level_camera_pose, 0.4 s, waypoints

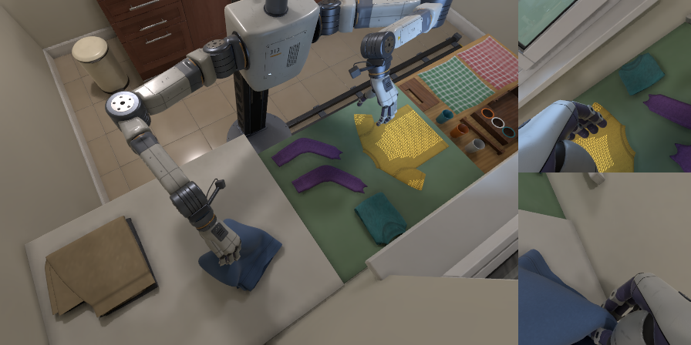R -72 763 51, -4 93 -36, 84 -16 -52, 4, tips 17 39 124, 20 60 126, 4 57 125, -12 53 121, -28 53 109. L 411 702 513, 0 100 0, -60 0 80, 83, tips 15 2 125, 21 -96 125, 4 -96 125, -13 -96 122, -28 -97 106. Base. Camera 914, 3 93 37, 100 -3 0
R482691263496593464584484448004t500500500i500500500m500500500r500500500l500500500 L603675378500600500440500580083t500500500i500500500m500500500r500500500l500500500 B500500500

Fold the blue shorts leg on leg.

R474698266497591458581478446000t503528486i500480492m501492496r500499499 L603675378500600500439500580083
